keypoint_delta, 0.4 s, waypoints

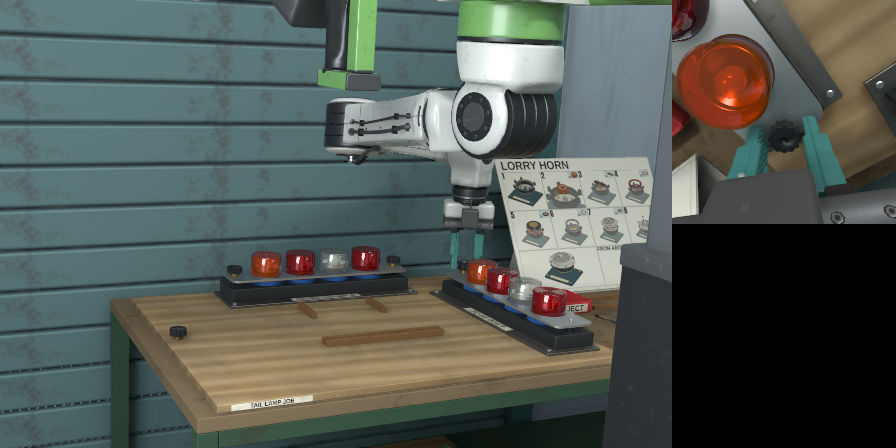R 276 432 1818, 0 100 0, -100 0 5, 34. Base. Camera 511, 1 20 98, 100 -5 0

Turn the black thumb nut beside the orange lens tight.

R500500499484500544518500459 B500500500
